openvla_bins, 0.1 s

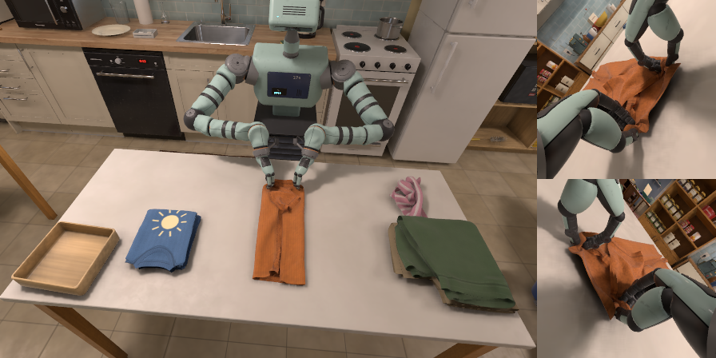R 1 18 1097, 0 77 63, 30 60 -74, 5, tips 14 34 102, 17 50 104, 4 53 104. L 117 19 1098, -6 77 64, 41 -56 72, 5, tips 13 -34 102, 17 -49 103, 4 -54 104. Base. Camera 1610, 2 -72 -70

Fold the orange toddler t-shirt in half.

128 129 127 128 128 128 28 128 125 129 128 129 129 128 128 128 127 128 127 128 128 128 19 128 128 128 128 128 128 128 129 128 128 128 128
